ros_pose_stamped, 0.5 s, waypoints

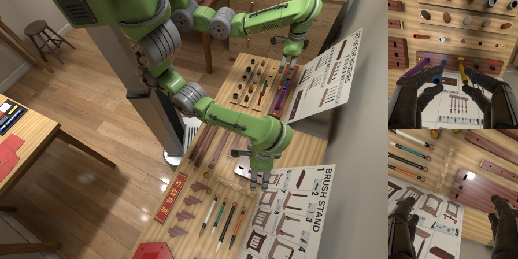R 383 -446 179, 0 0 -100, 0 100 0, 126, tips 18 -74 147, 18 74 147, -18 74 147, -18 -74 147. L 547 14 188, 2 0 -100, 31 95 0, 35, tips 18 26 147, 18 -26 147, -18 -25 147, -18 25 147. Base. Camera 279 -664 866, -16 47 -87, 99 7 -15
right_pose: {position: {x: 0.3827, y: -0.4464, z: 0.1785}, orientation: {x: 0.000, y: -1.000, z: 0.000, w: 0.001}}
right_gripper: {position: 0.1261}
right_thumb: {thumb_x: 0.0184, thumb_y: -0.0739, thumb_z: 0.1467}
right_index: {index_x: 0.0184, index_y: 0.0737, index_z: 0.1467}
right_middle: {middle_x: -0.0184, middle_y: 0.0737, middle_z: 0.1467}
right_ring: {ring_x: -0.0184, ring_y: -0.0737, ring_z: 0.1467}
left_pose: {position: {x: 0.5475, y: 0.0144, z: 0.1883}, orientation: {x: 0.157, y: 0.988, z: 0.001, w: 0.008}}
left_gripper: {position: 0.0354}
left_thumb: {thumb_x: 0.0179, thumb_y: 0.0256, thumb_z: 0.1470}
left_index: {index_x: 0.0184, index_y: -0.0258, index_z: 0.1467}
left_middle: {middle_x: -0.0184, middle_y: -0.0252, middle_z: 0.1465}
left_ring: {ring_x: -0.0184, ring_y: 0.0248, ring_z: 0.1467}
base: {forward: 0.0000, left: 0.0000, turn_left: 0.000}

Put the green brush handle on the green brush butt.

right_pose: {position: {x: 0.3829, y: -0.4461, z: 0.1777}, orientation: {x: 0.000, y: -1.000, z: 0.000, w: 0.000}}
right_index: {index_x: 0.0184, index_y: 0.0736, index_z: 0.1467}
right_middle: {middle_x: -0.0184, middle_y: 0.0736, middle_z: 0.1467}
right_ring: {ring_x: -0.0184, ring_y: -0.0736, ring_z: 0.1467}
left_pose: {position: {x: 0.4917, y: 0.0021, z: 0.1231}, orientation: {x: 0.109, y: 0.994, z: 0.001, w: 0.003}}
left_index: {index_x: 0.0184, index_y: -0.0257, index_z: 0.1468}
left_middle: {middle_x: -0.0184, middle_y: -0.0254, middle_z: 0.1465}
left_ring: {ring_x: -0.0184, ring_y: 0.0248, ring_z: 0.1469}
base: {forward: -0.0001, left: 0.0002, turn_left: 0.001}
